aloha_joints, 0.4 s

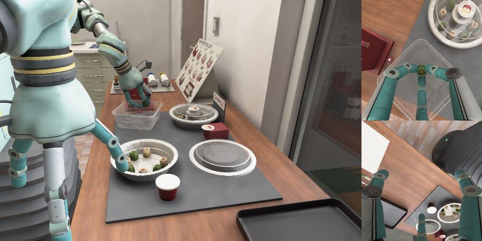R joints 123 79 -85 134 -116 145 94, 270 -359 204, 0 0 -100, 0 100 0, 142, tips 0 -82 147, 71 41 147, -71 41 147. L joints 125 49 -128 134 -134 85 19, 462 268 89, 43 14 -89, 69 -68 23, 18, tips 0 17 146, 14 -9 146, -15 -8 146. Torso joints 294. Base. Camera 331 -656 425, 27 87 -41, 96 -29 2
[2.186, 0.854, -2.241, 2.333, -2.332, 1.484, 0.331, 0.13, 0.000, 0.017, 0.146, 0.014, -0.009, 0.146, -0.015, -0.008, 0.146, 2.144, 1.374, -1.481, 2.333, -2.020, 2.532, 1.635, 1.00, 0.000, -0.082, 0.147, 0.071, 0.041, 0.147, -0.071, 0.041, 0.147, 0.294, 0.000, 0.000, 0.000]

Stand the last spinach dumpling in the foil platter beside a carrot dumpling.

[2.201, 0.606, -2.073, 2.300, -2.176, 1.597, 0.481, 0.02, 0.000, 0.014, 0.145, 0.011, -0.007, 0.144, -0.012, -0.007, 0.144, 2.143, 1.373, -1.482, 2.330, -2.022, 2.532, 1.633, 1.00, 0.000, -0.082, 0.147, 0.071, 0.041, 0.147, -0.071, 0.041, 0.147, 0.293, 0.000, 0.000, 0.000]
